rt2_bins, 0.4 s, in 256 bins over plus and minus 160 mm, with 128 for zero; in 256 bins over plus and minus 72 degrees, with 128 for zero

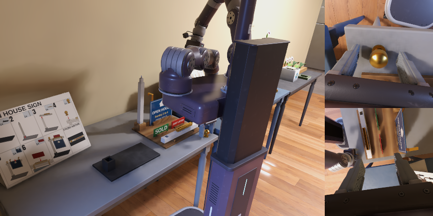R 406 -204 403, -5 33 -94, 99 16 0, 60. L 228 -229 22, 0 0 -100, -3 100 0, 75. Base. Camera -633 802 746, 71 -57 -40, -60 -80 6

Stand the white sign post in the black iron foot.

0 128 128 128 128 128 128 93 128 128 128 128 128 128 161 128 128 128
